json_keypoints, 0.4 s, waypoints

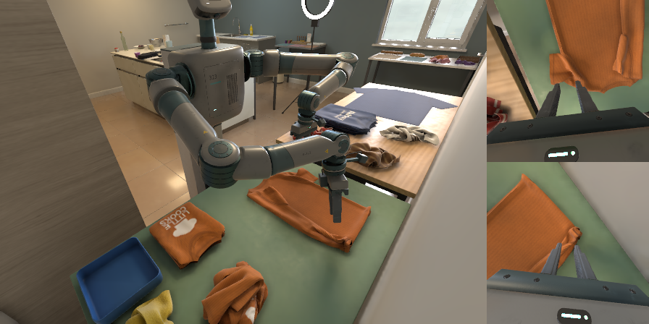R 701 -45 111, 24 -4 -97, 60 -78 18, 32. L 421 177 121, -1 -3 -100, -11 -99 3, 40. Base. Camera 852 -616 699, -59 57 -57, 72 70 -4
{"right": {"points": [671.7, -40.5, 227.4, 685.1, -24.9, 106.3, 716.4, -65.3, 115.8]}, "left": {"points": [422.1, 181.1, 240.8, 418.2, 147.5, 121.9, 424.7, 206.9, 119.9]}, "base": [0.0, 0.0, 0.000]}

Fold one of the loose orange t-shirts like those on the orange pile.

{"right": {"points": [688.5, -58.5, 169.5, 709.4, -33.3, 51.2, 716.8, -84.7, 53.0]}, "left": {"points": [424.8, 227.7, 182.1, 418.1, 199.0, 62.1, 432.3, 256.5, 62.2]}}
